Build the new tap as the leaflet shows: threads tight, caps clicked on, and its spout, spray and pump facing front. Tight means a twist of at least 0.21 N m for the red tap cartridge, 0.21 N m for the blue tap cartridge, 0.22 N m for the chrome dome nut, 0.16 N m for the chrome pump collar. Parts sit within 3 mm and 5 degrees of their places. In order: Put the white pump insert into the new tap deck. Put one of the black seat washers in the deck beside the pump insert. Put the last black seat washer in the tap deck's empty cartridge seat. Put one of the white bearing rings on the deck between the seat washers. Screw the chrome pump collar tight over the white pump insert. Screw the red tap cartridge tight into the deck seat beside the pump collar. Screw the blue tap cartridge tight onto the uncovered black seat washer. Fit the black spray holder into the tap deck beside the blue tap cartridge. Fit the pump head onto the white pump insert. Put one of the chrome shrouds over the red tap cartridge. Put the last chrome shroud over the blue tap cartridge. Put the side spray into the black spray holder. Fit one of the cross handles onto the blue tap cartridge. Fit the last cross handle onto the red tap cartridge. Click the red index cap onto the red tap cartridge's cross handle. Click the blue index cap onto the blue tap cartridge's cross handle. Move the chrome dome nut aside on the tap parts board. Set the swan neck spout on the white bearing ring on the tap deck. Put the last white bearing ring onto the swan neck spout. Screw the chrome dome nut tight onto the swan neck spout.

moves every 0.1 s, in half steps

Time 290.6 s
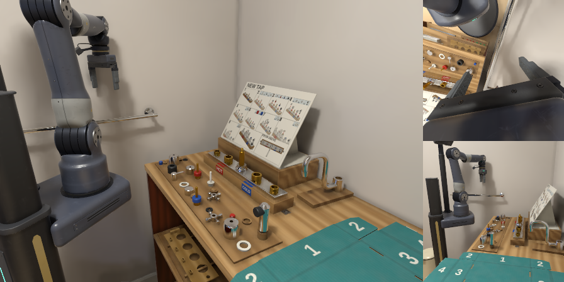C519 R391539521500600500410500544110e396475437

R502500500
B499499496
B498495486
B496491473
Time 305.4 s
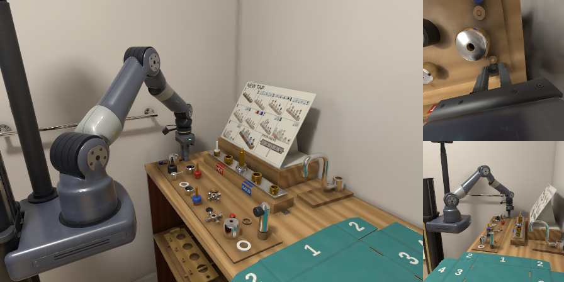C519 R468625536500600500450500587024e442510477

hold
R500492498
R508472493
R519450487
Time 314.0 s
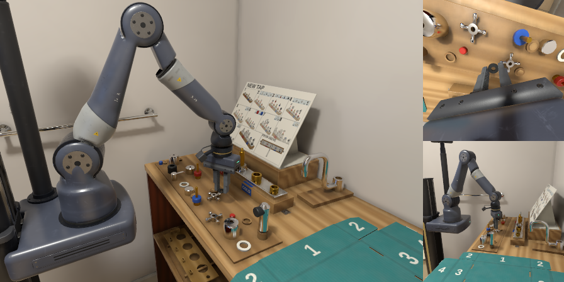C519 R511611444500600500415500553023e458488426

R577466563500506500500
R577470561500506500500
R579474562502506500500
R579478560
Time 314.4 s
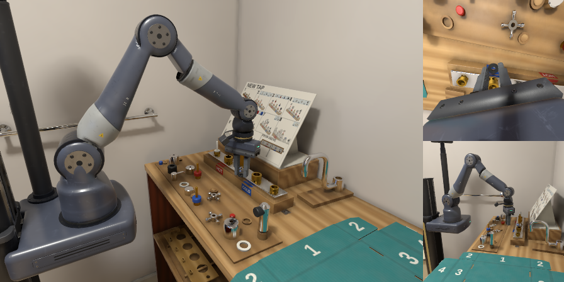C519 R526605456500600500417500556023e466494432

R570490555500502498500
R555506544500502498500
R534520528
R515526511
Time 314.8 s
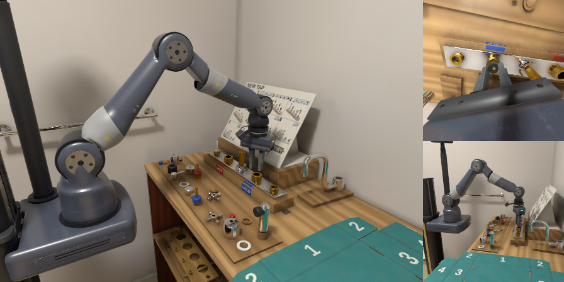C519 R541605468500600500418500557023e474503438

R504518504
hold
hold
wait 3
R498498496
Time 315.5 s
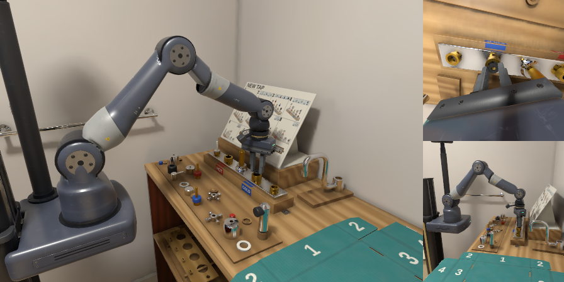C519 R541608468500600500418500557023e475504438

hold
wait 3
R498500498
R498504498
R498506498
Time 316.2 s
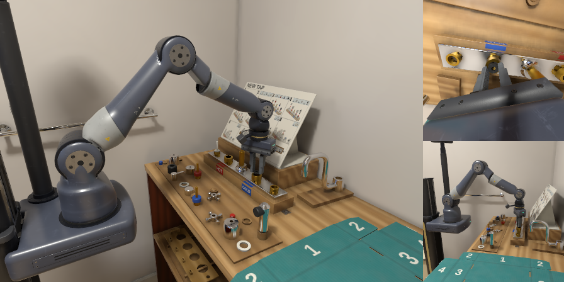C519 R541608468500600500418500557023e475504438

R498506498
R498506498
R500506500
hold
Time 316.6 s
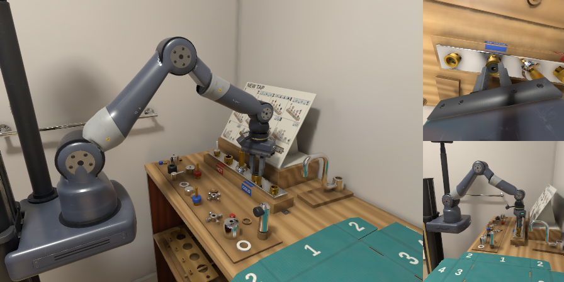C519 R541610468500600500418500557023e476505439

R498500498
hold
hold
R498498498500502500527
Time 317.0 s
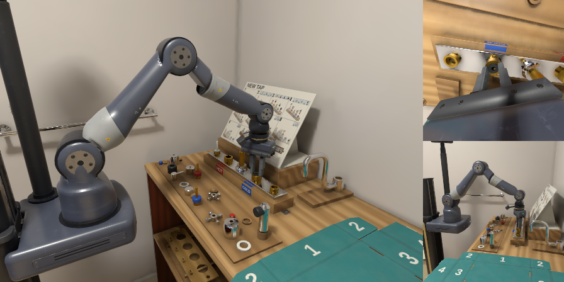C519 R541610468500600500418500557023e476505439

hold
hold
hold
hold
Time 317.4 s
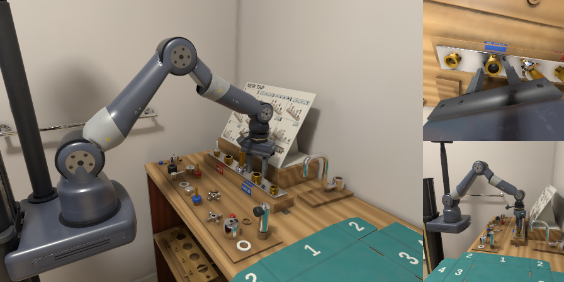C519 R541610468500600500419500558050e476505439

hold
R492488501
R476470502
R450464504500506500500
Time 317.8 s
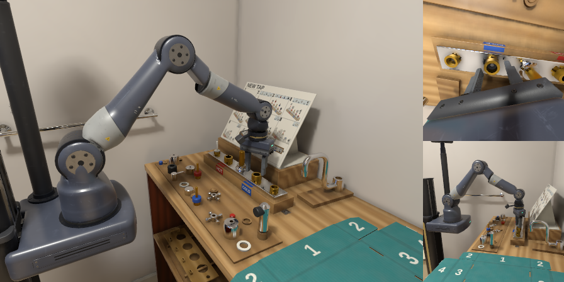C519 R540608468500600500419500558050e474503438

R420474506500512500500
R402492509500516500500
R396502510500520500500
R396508510500522502500
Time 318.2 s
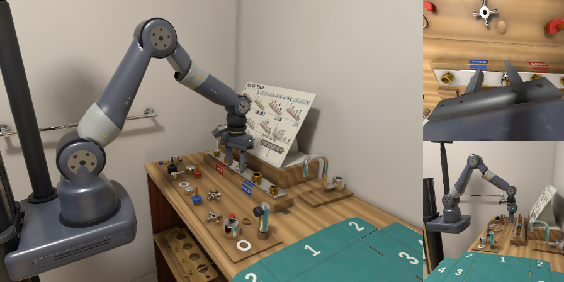C519 R519605471501600500426501567050e461493438

R396510510500522502500
R394512510500522500500
R396514510502522500500
R396516510502522502500
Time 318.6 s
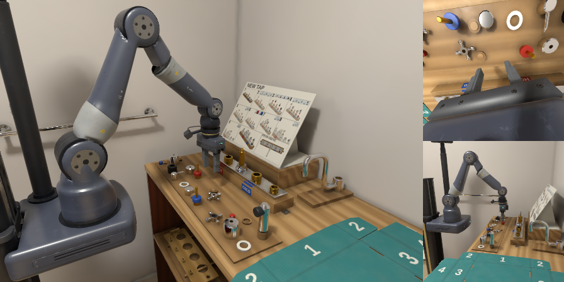C519 R496607473501600500439500579050e450487438

R398520509500520502500
R408526509500516500500
R424534506500512500500
R448536504500508502500
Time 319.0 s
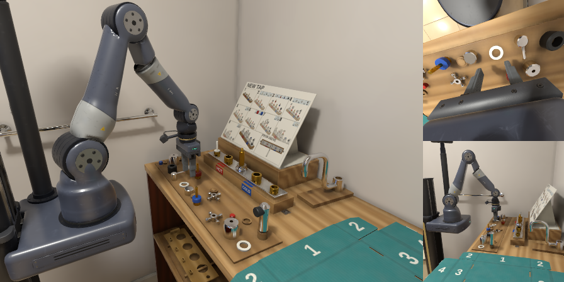C519 R477613475501600500449500586050e443485441

R474538502
R492528501
hold
hold
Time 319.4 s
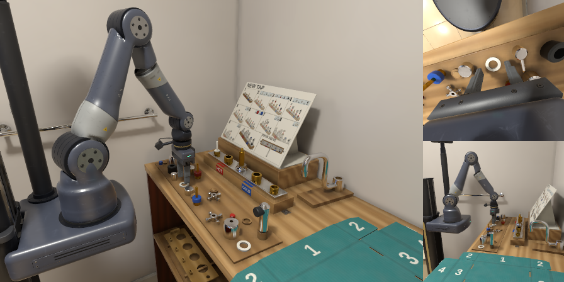C519 R473619476500600500451500587050e445487445

hold
hold
R500500498
hold
R502500498
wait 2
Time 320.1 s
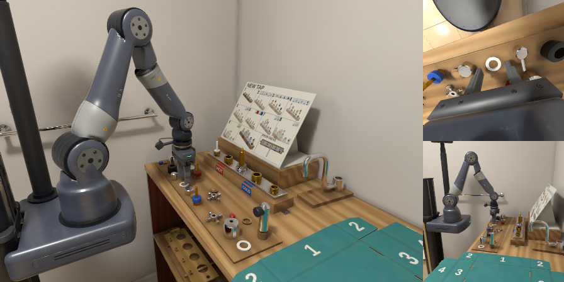C519 R473619476500600500450500587050e445487445

hold
R498514500
R498528498
R498526498
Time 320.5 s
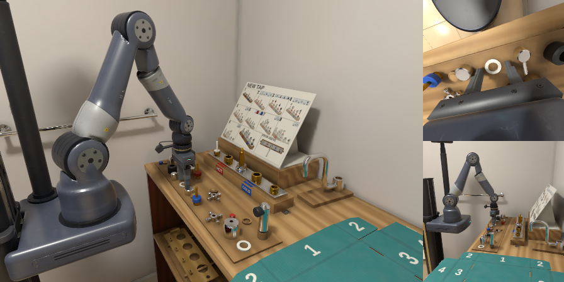C519 R473623476500600500450500587050e447489447

R500516498
R500508498
hold
hold
hold
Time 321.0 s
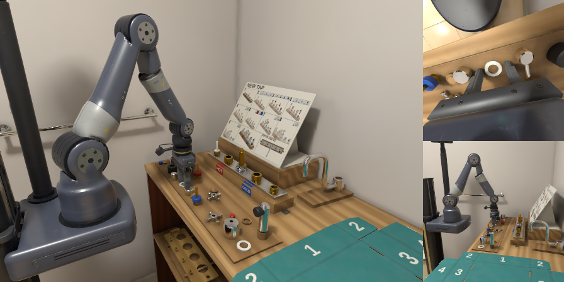C519 R473625476500600500450500587050e448490448

R500498498500500500485
hold
hold
hold
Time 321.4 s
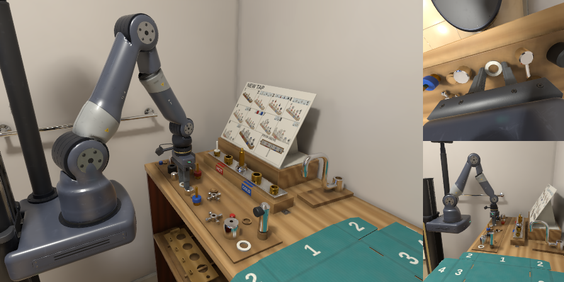C519 R473625476500600500450500587037e448490448

R504486500
R508460501
R526440504
R551430510
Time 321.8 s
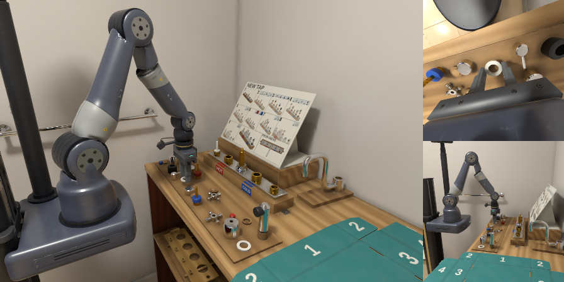C519 R476617476500600500450500587037e445487444

R569432515
R580436518
R584442518
R586446518
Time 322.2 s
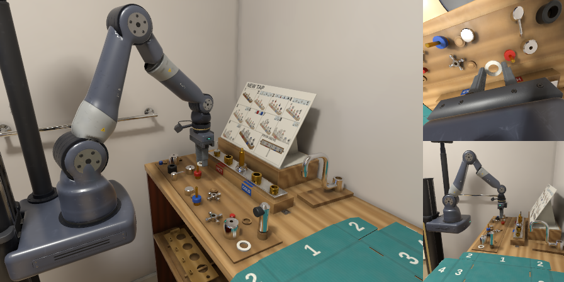C519 R493603480500600500450500587037e447486440

R588446520
R588446520
R590450519
R592456519
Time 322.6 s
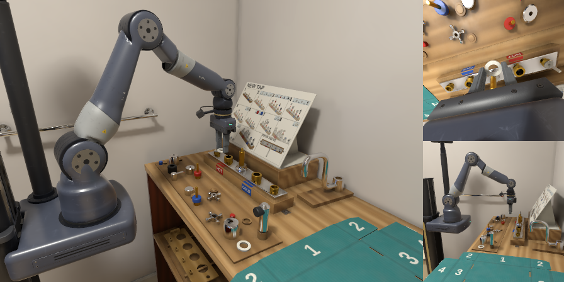C519 R512592485500600500450500587037e454490441

R586472518
R573496515
R551516510
R524530504
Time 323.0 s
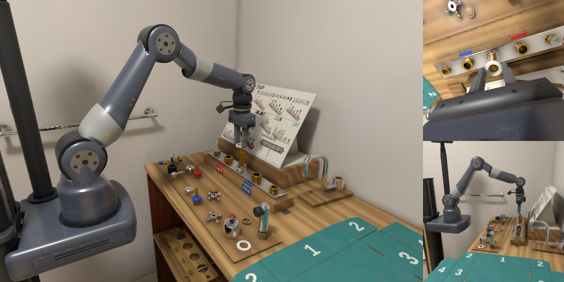C519 R529590488499600500450500587037e464498445

R506526500
R500512498
R498502498
hold
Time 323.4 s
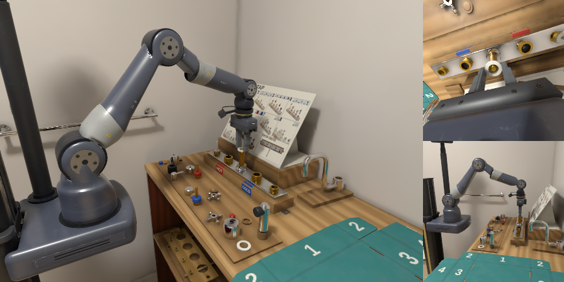C519 R530594489500600500450500587037e466499446

hold
hold
R498498498
R496498498
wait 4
R500500496
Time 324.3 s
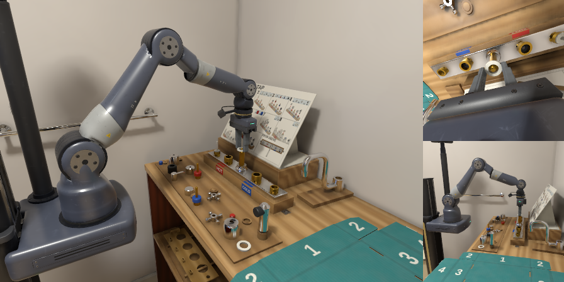C519 R529594489500600500450500587037e465499446

R500504496
R500508498
R498510498
R498508498
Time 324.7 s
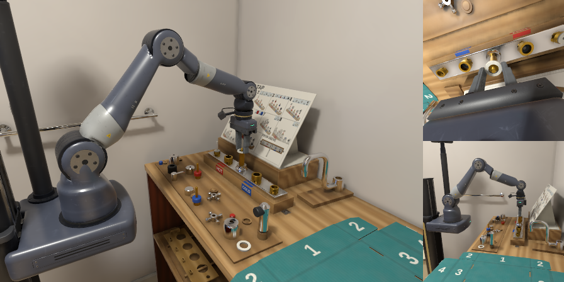C519 R529596489500600500450500587037e466500446

R500508498
R500508498
R500508498
R498508498
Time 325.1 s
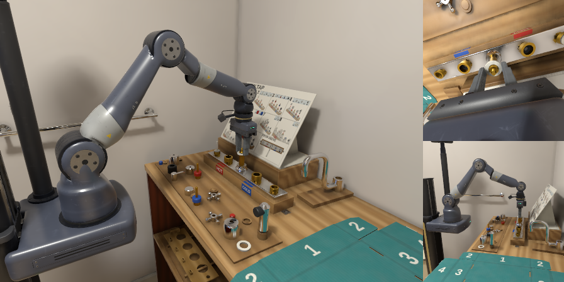C519 R529598489500600500450500587037e467500446

R498510498
R498510498
R498510498
R498508498
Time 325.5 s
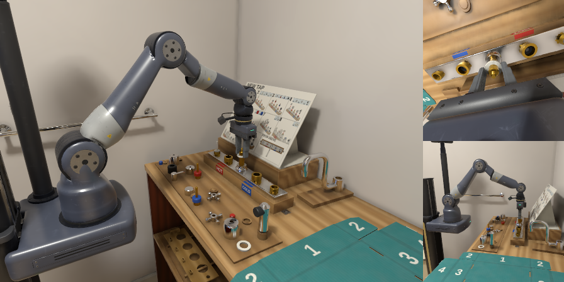C519 R529600489500600500450500587037e467501447

R500508498
R500510498
R500510498
R498508498
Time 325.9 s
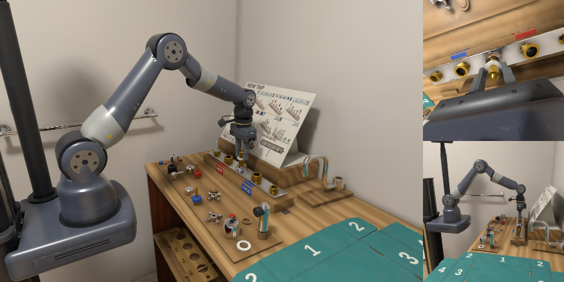C519 R529602489500600500450500587037e468502447

R498508498
R498508498
R500508498
R500508498
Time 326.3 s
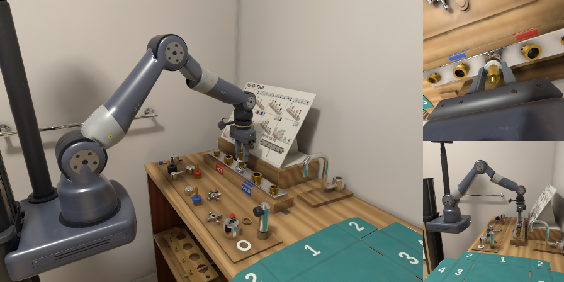C519 R529605489500600500450500587037e469503448

R500510498
R498510498
R498508498
R498508498
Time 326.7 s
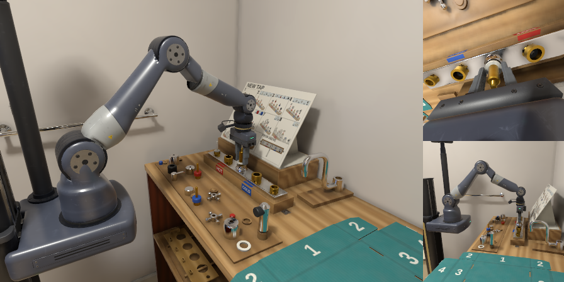C519 R529607489500600500450500587037e469504448

R500508498
R500508498
R500506498
hold
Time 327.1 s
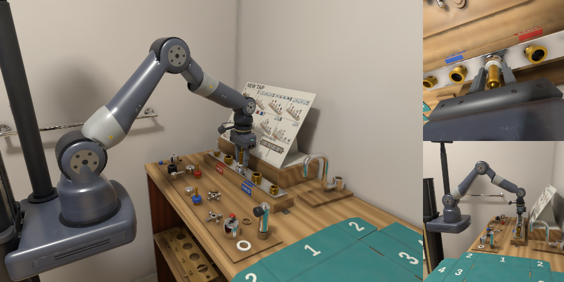C519 R529609489500600500450500587037e470505448

hold
R498502498500500500515
hold
hold
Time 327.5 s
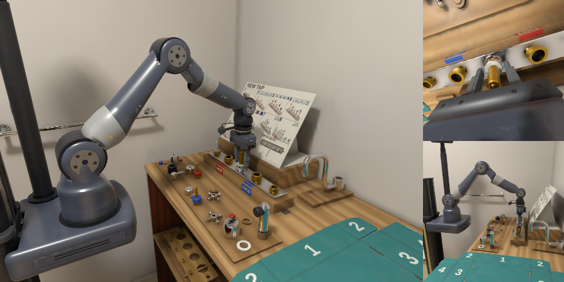C519 R529610489500600500450500587051e470505449

hold
R498484498
R498458498
R496432500
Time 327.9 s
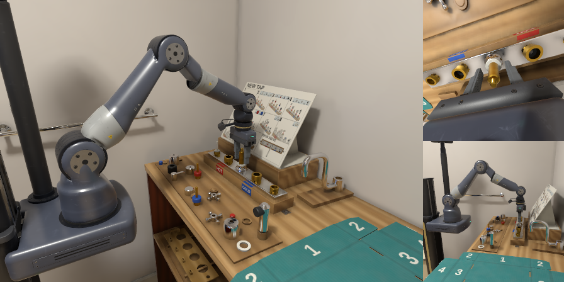C519 R529604489500600500450500587052e469503448

R490414501500498500500
R478408504500492500500
R462410507500482500500
R441432512500474500500
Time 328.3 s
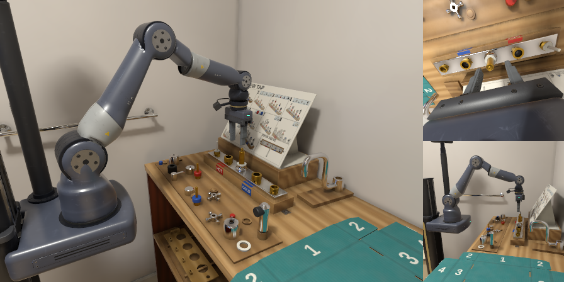C519 R523585490500600500442500582052e461495444

R423470518500470500500
R417504520500466500500
R423528518500466500500
R427540517500466500500
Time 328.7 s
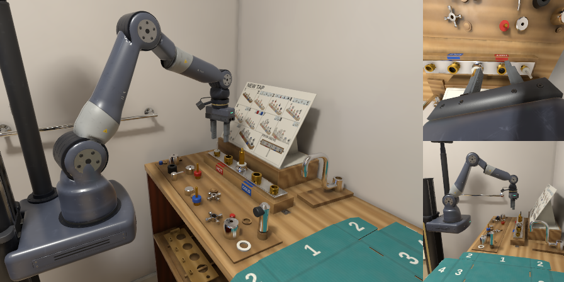C519 R506587495501600500424501565052e451489444

R429544517500466502500
R431548515500466502500
R431550515500466500500
R431552517502466500500
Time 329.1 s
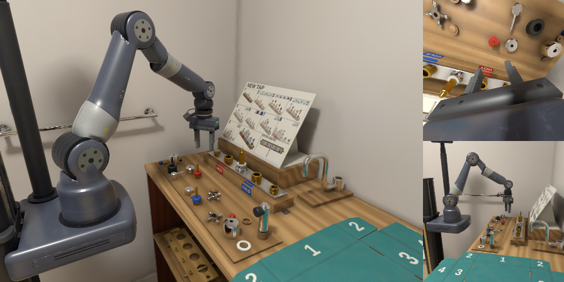C519 R493597498500600500411501545052e446488447

R429558517502468500500
R437558513500476500500
R451556510500482502500
R466550506500490502500
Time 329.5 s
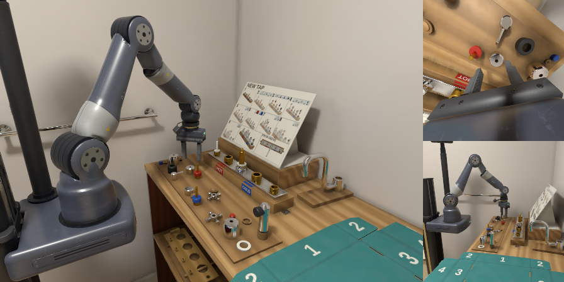C519 R478611502500600500403500526052e444491453

R484542503500496500500
R494526500
R500510498
hold
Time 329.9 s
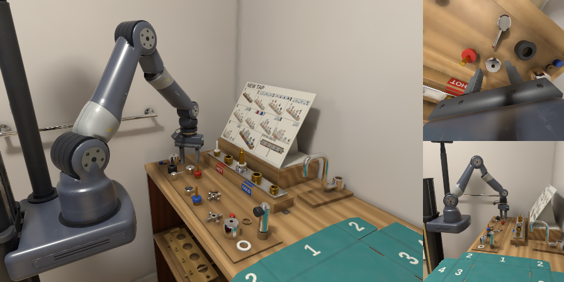C519 R477616503500600500403500525052e445493456

hold
hold
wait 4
R502518498
R502536496
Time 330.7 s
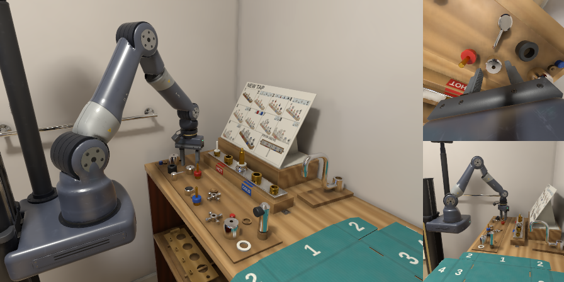C519 R477617503500600500403500525052e446494457

R500534498
R498520498
R500508498
hold
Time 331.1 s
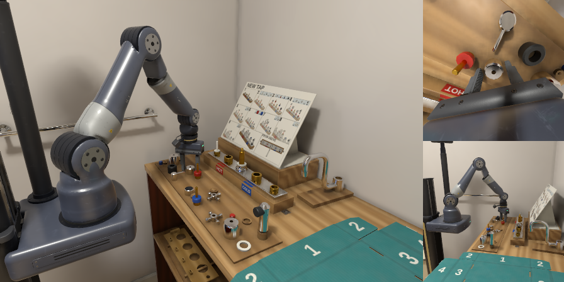C519 R477623502500600500403500525052e448497460

R500500498
hold
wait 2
R500498498500500500460
R500498498500500500460
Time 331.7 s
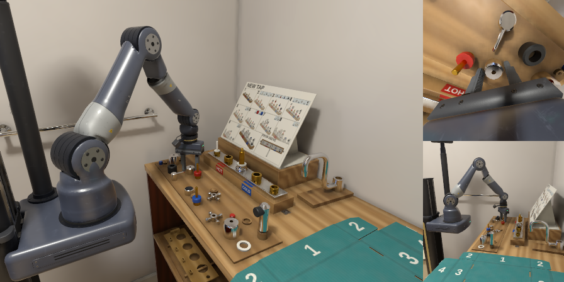C519 R477623503500600500403500525043e448497460

R500498498502500500460
R500498498502500500462
hold
hold
R500486498
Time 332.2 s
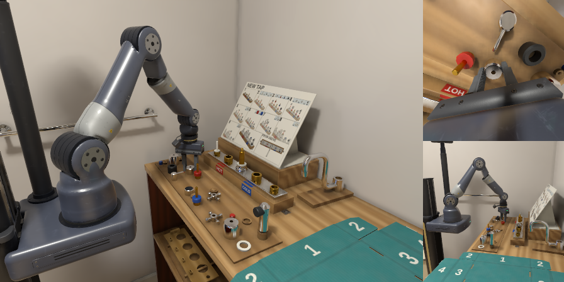C519 R477623503500600501403500525038e448497460

R504464502
R515444513500504500500
R530434528500508500500
R543432539500512500500
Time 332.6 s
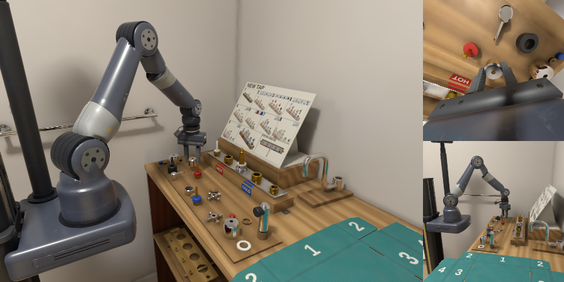C519 R481612506500600501404500528038e446494456

R550436547500514500500
R552442550500516500500
R556444552500516500500
R558450554500516500500
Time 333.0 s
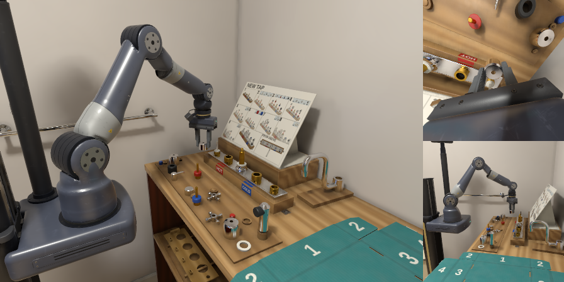C519 R491601516500600500407500538038e449497459

R558460554500514500500
R552478548500510500500
R543504541502506498500
R528522526
